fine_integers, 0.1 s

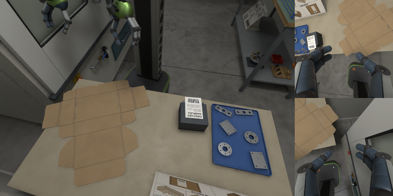R 501 -183 1111, 42 -22 -88, 0 -97 24, 59, tips 0 -39 145, 12 38 147, -12 38 147. L 500 182 1111, 42 22 -88, 0 -97 -24, 60, tips 0 39 145, 12 -38 146, -12 -38 146. Base. Camera 958 483 1472, -52 -25 -82, -38 92 -4
50078,-18273,111059,28310,783,6239,5909,0,-3858,14520,1151,3761,14668,-1151,3760,14667,50014,18241,111109,-28354,827,-6217,5981,0,3899,14530,1152,-3792,14639,-1151,-3792,14639,0,0,0

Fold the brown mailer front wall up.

49865,-18370,111129,28312,779,6264,5985,0,-3965,14495,1151,3788,14618,-1152,3788,14618,49804,18140,111216,-28352,828,-6220,6013,0,3879,14533,1151,-3850,14642,-1151,-3850,14642,912,281,115
